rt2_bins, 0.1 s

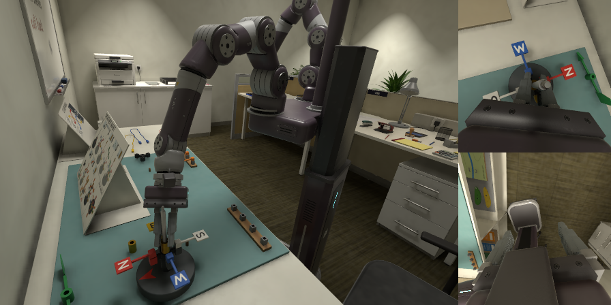R 304 -171 293, 0 0 -100, 0 -100 0, 94. L -4 672 125, -40 41 -82, 72 69 -1, 18. Base. Camera -360 903 528, 58 -72 -39, -76 -65 6

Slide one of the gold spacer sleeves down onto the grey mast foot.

0 128 128 128 128 128 128 0 128 128 128 128 128 128 254 128 128 128
